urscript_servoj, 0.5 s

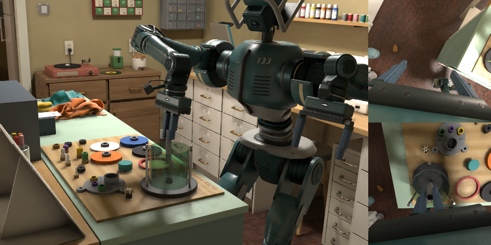R joints 110 13 -105 90 -78 80 -102, 473 -9 179, 13 -4 -99, -8 -100 3, 15. L joints 126 97 -105 127 -91 92 -150, 359 407 220, 34 0 -94, 0 -100 0, 110. Torso joints 354. Base. Camera 1332 928 575, -67 -69 -27, -72 70 2
servoj([1.9181, 0.2250, -1.8294, 1.5657, -1.3609, 1.4027, -1.7760]) # right
rq_move(220) # right
servoj([2.1945, 1.6953, -1.8245, 2.2114, -1.5862, 1.6029, -2.6261]) # left
rq_move(0) # left
set_torso([0.354])
set_base([0.000, 0.000, 0.0000])

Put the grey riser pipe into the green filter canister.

servoj([1.8707, 0.2256, -1.8581, 1.5849, -1.4107, 1.3555, -1.7709]) # right
rq_move(239) # right
